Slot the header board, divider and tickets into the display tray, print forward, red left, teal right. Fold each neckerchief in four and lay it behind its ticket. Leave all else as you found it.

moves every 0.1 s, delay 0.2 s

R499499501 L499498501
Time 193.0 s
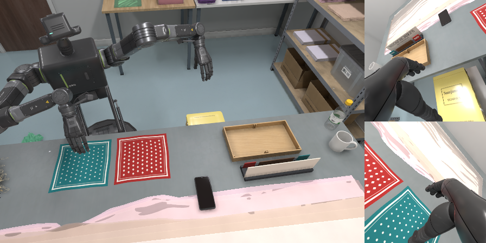C550 R391720406500600500538500407096t515488623i521606624m504606625r487607622l472604602e306686406 L529706510500600500462500592096t515512623i521394624m504394625r487393622l472396602e461640494

hold
Li501500500r500511501l500502501
L498499500i502500500m501500500r500542494l502524507
Lm502500500r502563467l506554496
Lr503549448l507560468
Li501500500l505536455
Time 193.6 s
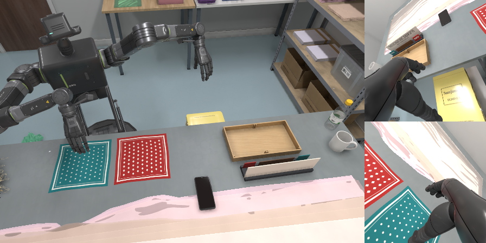C550 R391720406500600500538500407096t515488623i521606624m504606625r487607622l472604602e306686406 L529706510500600500462500592096t515512623i523395624m505394625r488440612l475426609e461640494

Ll501509466
Ll500499485
Lr500500498l501500496
Lr500499496l500500497
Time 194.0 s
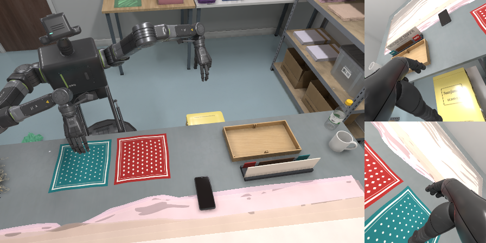C550 R391720406500600500538500407096t515488623i521606624m504606625r487607622l472604602e306686406 L529706510500600500462500592096t515512623i524395624m506394625r490461570l479461562e461640494

Ri501500500r500489501l500498501 Lr500500498l500500499
Ri502500500m501500500r500458494l502476507 Lr500500498l500499499
Rm502500500r502437467l506446496 Lr500499499
Rm502500500r503451448l507440468 Lr500499499
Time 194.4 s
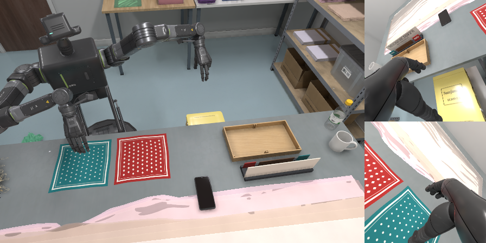C550 R391720406500600500538500407096t515488623i522605624m504606625r487598623l472602604e306686406 L529706510500600500462500592096t515512623i524395624m506394625r490460568l479461560e461640494

Ri501500500l505464455
Rl501491466
Rl500501485
Ri500498501r500501495l500501494 Li500502501
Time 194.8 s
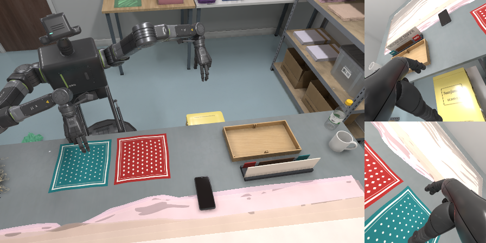C550 R391720406500600500538500407096t515488623i524605624m506606625r490539571l479538565e306686406 L529706510500600500462500592096t515512623i524395624m506394625r490460567l479461560e461640494

Rt500506501i500491501m500494500 Lt500494501i500509501m500506500
R498498500t500511501i500486501m500488500 L499498501t500489501i500514501m500512500
Rt500512501i500488500m500488500 Lt500488501i500512500m500512500
Rt500512500i500490500m500488500 Lt500488500i500510500m500512500
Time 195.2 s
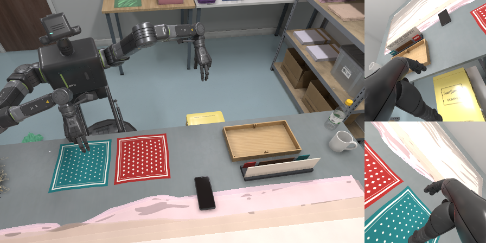C550 R391720406500600500538500407094t515492624i524598626m506602625r490540566l479539560e306686406 L529706510500600500462500592093t515508624i524402626m506398625r490460567l479461560e461640494

Rt500512500i500489500m500488500 Lt500488500i500511500m500512500
Rt500513500i500489500m500488500 Lt500487500i500511500m500512500
Rt500512500i500489500m500488500 Lt500488500i500511500m500512500
Rt500510500i500495500m500495500 Lt500489500i500512500m500512500
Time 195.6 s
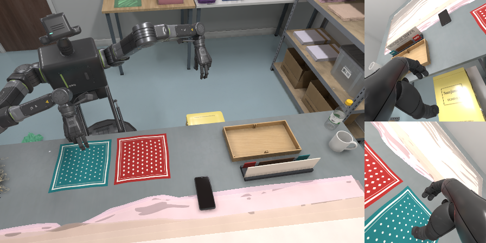C550 R391720406500600500538500407058t515510624i524581626m506584625r490540566l479539559e306685406 L529706510500600500462500592058t515490624i524419626m506416625r490460567l479461560e461640494

Rt500503500i500496500m500495500 L498498500t500490500i500513500m501512500
R498498501t500502500m500496500 L498497501t500491500i500506500m501512500
Rt500504499i500496499m500496499r500500499 L497496501t500491500i500505500m500505500
Rt500501500i500500499m500499500r500501500 Lt500497500m500504500
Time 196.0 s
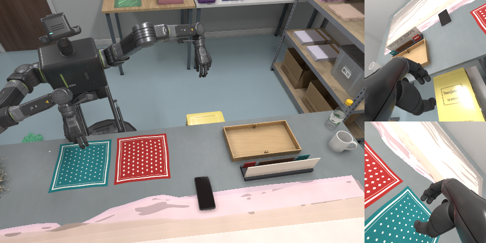C550 R391720406500600500538500407042t515518624i524574626m506576625r490540566l479539559e306685406 L529705510500600500462500592030t515477624i524433626m507432626r490460567l479461560e461640494

Ri500501500r500501500 Lt500496500
Rt500499500r500500501 Lt500496499i500503499m500504499r500500499
Lt500498500i500500499m500501500
hold
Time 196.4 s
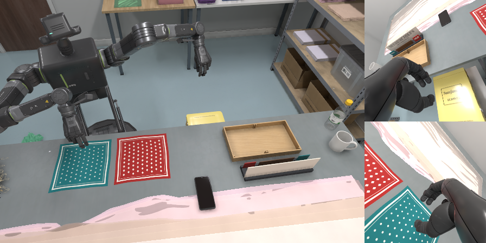C550 R391720406500600500538500407041t515519624i524574625m506575625r490541566l479539559e306685406 L529705510500600500462500592020t515471624i524436626m507436625r490460566l479461560e460640494

L499499501i500499500m500499500
L498501501501500501500
Rr500500499 L497503502502500502500
L495505502503499503500e500501499
L494506503504499503500e499500499
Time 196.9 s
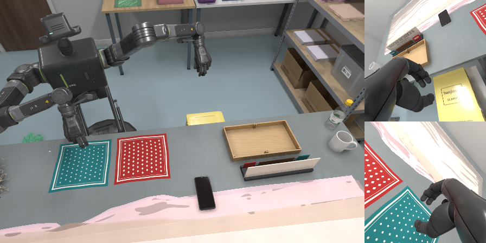C550 R391720406500600500538500407040t515519624i524574625m506575625r490540567l479539559e306685406 L529705510499600501462499592020t515471625i524436625m507436625r490460566l479461560e461640494

L493507503505499504500e499501498
L492509505506498506500e500502497
L490511506508498507500e501503497
L489513507509498507500e501503496
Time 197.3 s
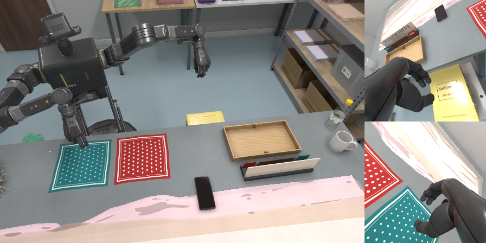C550 R391720406500600500538500407040t515519624i524574625m506575625r490540566l479539559e306685406 L527708511495600506461492592020t515471625i524436625m507436625r490460566l479461560e460640494

L488514508510498507500e500504495
L487514509511498508500e501504495
L486515511513498509500e501505495
L486515513514498509500e501505494
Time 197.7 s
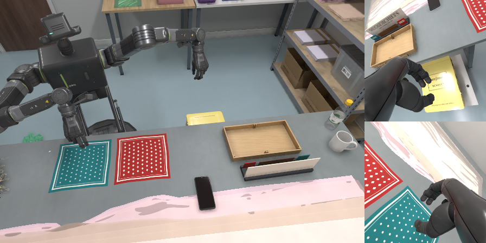C550 R391720406500600500538500407040t515519624i524574625m506575625r490540566l479539559e306685406 L522715515483597519460475588020t515471625i524436625m507436625r490460566l479461560e460642492

L486515514516498508500e500505494
L486514515517499508500e500505494
L485513517518499508500e500507492
L486511519519500508500e501507493
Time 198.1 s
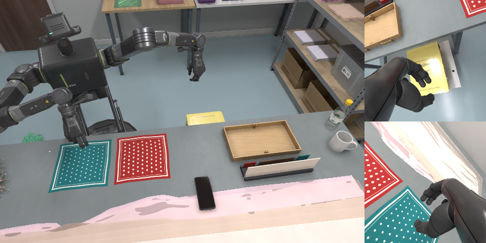C550 R391720406500600500538500407040t515519624i524574625m506575625r490540566l479539559e306685406 L517721521471588538462453579020t515471625i524436625m507436625r490460566l479461560e460644489

L487510520520501507500e500507492
L489509522522502506500e500508491
L491506523523504504500e499508490
L495503524524506503500e499509490
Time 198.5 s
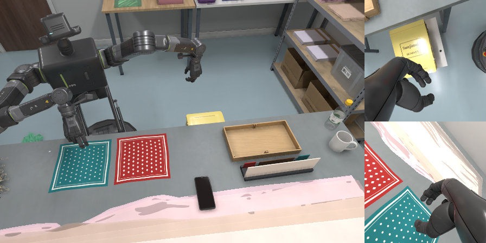C550 R391720406500600500538500407040t515519624i524574625m506575625r490540566l479539559e306685406 L511726529462571560468430564020t515471625i524436625m507436625r490460566l479461560e461646486

L499500525524509502500e499509490
L504496527525512501500e498509490
L511491529526517500500e497509489
L519485531526524499500e496511487
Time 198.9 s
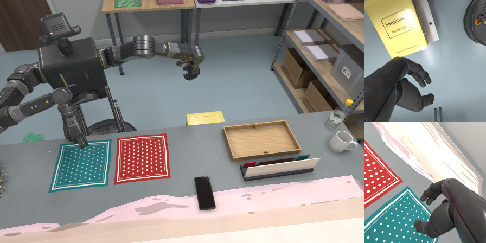C550 R390720406500600500538500407040t515519624i524574625m506575625r490540566l479539559e306685406 L510726539465549580475413542020t515471625i524436625m507436625r490460566l479461560e460649483

L529475530527531501500e495512485
L538466527529538504500e494513484
L546457521531544509500
L550451511531546514500
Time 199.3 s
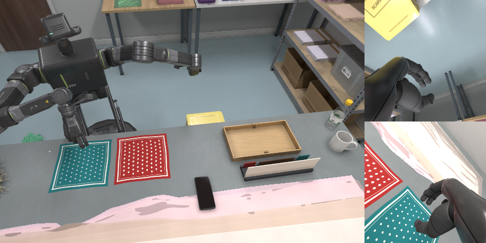C550 R391720406500600500538500407040t515519624i524574625m506575625r490540566l479539559e306685406 L521718553500511599485402511020t515471625i524436625m507436625r490460566l479461560e458654477

L550448500533546517500
L548449488534546519500
L545453477536545522500
L541459465538543522500
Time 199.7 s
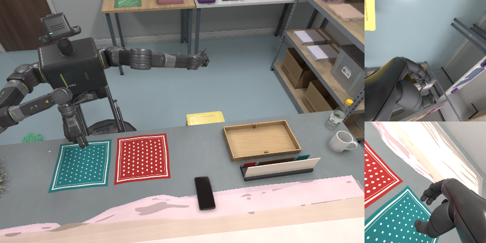C550 R391720406500600500538500407040t515519624i524574625m506575625r490540566l479539559e306685406 L541700556552480583498403477020t515471625i524436625m507436625r490460566l479461560e456657473

L537465455539542521500
L532473445540541519500e494523485
L526481439539540517500e496519489
L521488434540541514500e498522490
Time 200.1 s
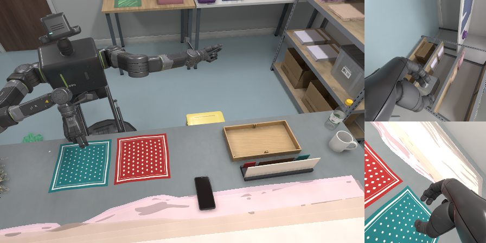C550 R391720406500600500538500407040t515519624i524574625m506575625r490540566l479539559e306685406 L562683537596476515494431428020t515471625i524436625m507436625r490460566l479461560e452665466

L515495433539540512500e502527492
L510499435537539508500e507532495
L507502440536538503500e512536499
L507500453533536496500e522546507
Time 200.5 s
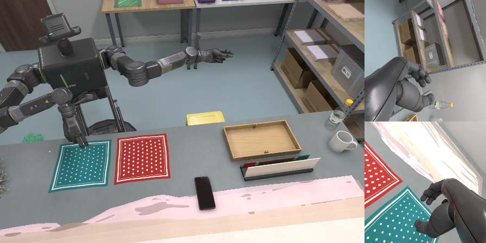C550 R391720406500600500538500407040t515519624i524574625m506575625r490540566l479539559e306685406 L570681508589504455458472414020t515471625i524436625m507436625r490460566l479461560e453675463

L508493473528531489500e531556517
L509483493521524484500e538561529
L508475505514518481500e537559538
L503470507511517480500e535554546
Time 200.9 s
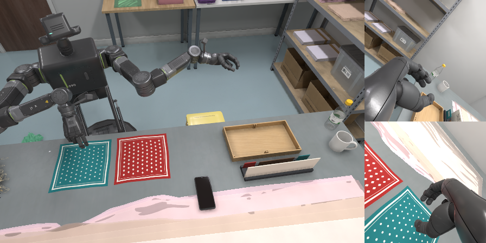C550 R391720406500600500538500407040t515519624i524574625m506575625r490540566l479539559e306685406 L572682490562527427422510438020t515471625i524436625m507436625r490460566l479461560e463695469

L497470502510518481500e531547551
L490474494510520484500e527541554
L485480486512522487500e524535558
L479489479514524490500e520528559
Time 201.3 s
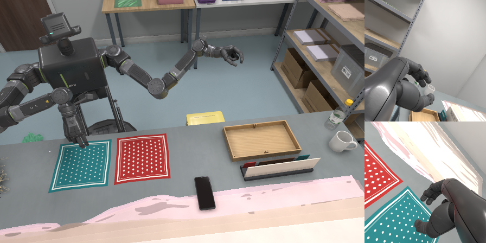C550 R391720406500600500538500407040t515519624i524574625m506575625r490540566l479539559e306685406 L573673491552526419416535458020t515471625i524436625m507436625r490460566l479461560e473710482

L473496472517526494500e517520561
L468505465519528498500e515510561
L464512461522527503500e513499557
L466517461522523507500e511489546
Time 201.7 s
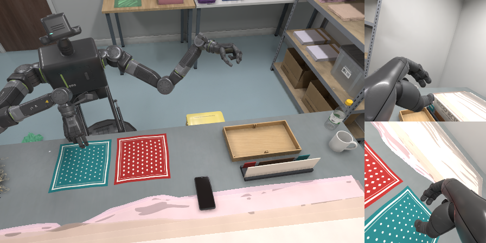C550 R391720406500600500538500407040t515519624i524574625m506575625r490540566l479539559e306685406 L564670481525541412415552501020t515471625i524436625m507436625r490460566l479461560e483723511

L471516464520516509500e510483532
L478514469518509509500e508481519
L484510473516503508500e507480510
L489508479514498507500e506480506
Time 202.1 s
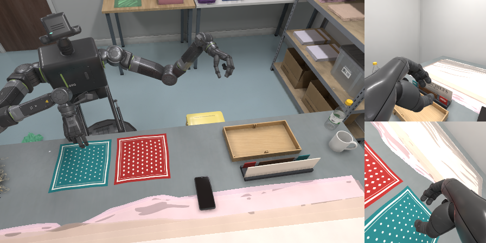C550 R390720406500600500538500407040t515519624i524574625m506575625r490540566l479539559e306686406 L550679466497567426416538538020t515471625i524436625m507436625r490460566l479461560e487717525

L493509484513496506500e505482505
L496509488513494505500e504482504
L498511492513493505500e504483504
L499512496513492504500e503484504
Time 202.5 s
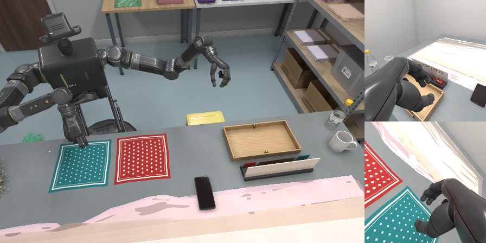C550 R390720406500600500538500407040t515519624i524574625m506575625r490540566l479539559e306685406 L547684458491580441412521542020t515471625i524436625m507436625r490460566l479461560e489710527

L501514499512491504500e502487505
L503513503511490503500e502486506
L504515506511489503500e502487506
L505514509511489503500e501488506
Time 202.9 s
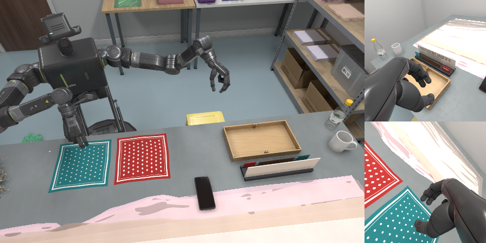C550 R391720406500600500538500407040t515519624i524574625m506575625r490540566l479539559e306685406 L547690457492589456406508534020t515471625i524436625m507436625r490460566l479461560e491704529

L506515511510489502500e501490507
L507515514510489502500e501490506
L507515515509489502500e501491506
L507513516509489501500e500492506
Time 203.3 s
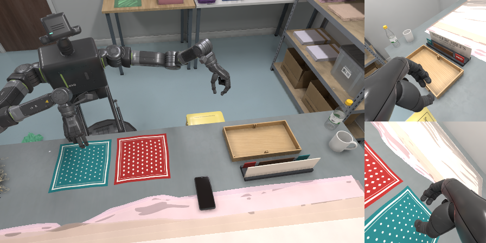C550 R391720406500600500538500407040t515519624i524574625m506575625r490540566l479539559e306685406 L550697461494595468402501520020t515471625i524436625m507436625r490460566l479461560e491699532

L506514518508489501500e500494507
L506512519508489501500e500493506
L507512519507489500500e500494506
L507511519507490500500e500495505
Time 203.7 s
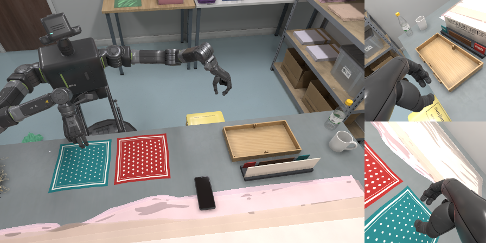C550 R391720406500600500538500407040t515519624i524574625m506575625r490540566l479539559e306685406 L554704468496598479400497504020t515471625i524436625m507436625r490460566l479461560e491696535

L506511519506491500500e500497505
L505510518506491500500e500495505
L504508517505491500500
L504507517505492500500
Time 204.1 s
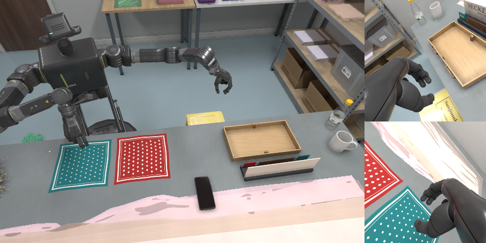C550 R391720406500600500538500407040t515519624i524574625m506575625r490540566l479539559e306685406 L557709476498599488401497490020t515471625i524436625m507436625r490460566l479461560e491694538

L503507516505493500500
L503507515504494500500e500496504
L502506513503494500500
L502503512503495499500
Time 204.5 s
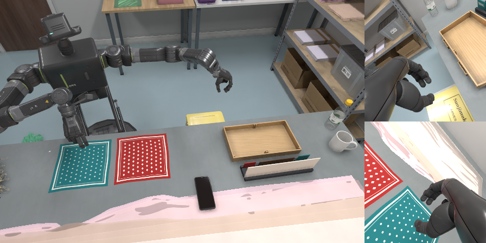C550 R391720406500600500538500407040t515519624i524574625m506575625r490540566l479539559e306685406 L559713483499600495402498479020t515471625i524436625m507436625r490460566l479461560e491694539

L501503509503496499500
L501502508502497500500
L500502507501498500500
L500500505501498500500
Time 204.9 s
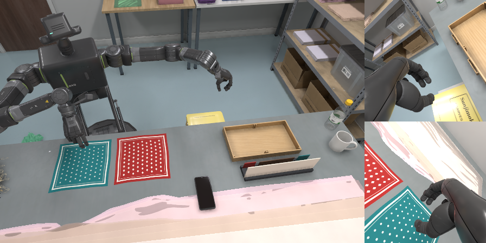C550 R391720406500600500538500407040t515519624i524574625m506575625r490540566l479539559e306685406 L560715487500600499404500472020t515471625i524436625m507436625r490460566l479461560e491693541

L499499502
hold
hold
hold
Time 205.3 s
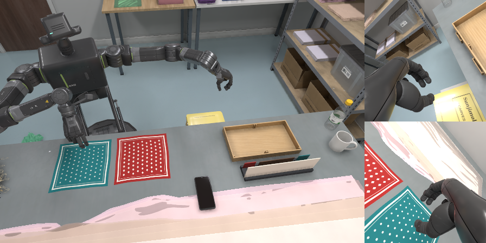C550 R391720406500600500538500407040t515519624i524574625m506575625r490540566l479539559e306685406 L561716489500600500405500470020t515471625i524436625m507436625r490460566l479461560e491693541

B499502499
B497504497
B494508494
L499499502 B491511491
B488515489
